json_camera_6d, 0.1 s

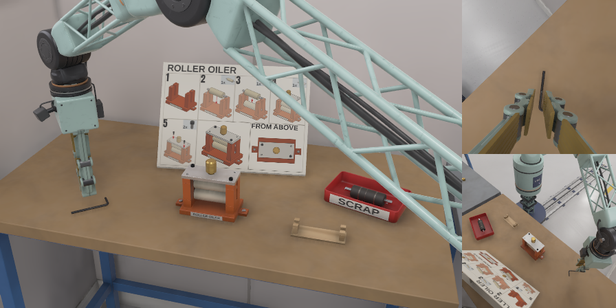R -347 73 1260, 2 89 45, -41 -40 82, 17. Camera 721, 0 -89 -46
{"arm": {"position": [-0.347, 0.073, 1.260], "rotation": [-0.913, 0.200, -0.356, -0.408, -0.405, 0.818], "gripper": 0.017}}

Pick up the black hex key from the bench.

{"arm": {"position": [-0.363, 0.089, 1.266], "rotation": [-0.904, 0.196, -0.379, -0.427, -0.417, 0.802], "gripper": 0.017}}
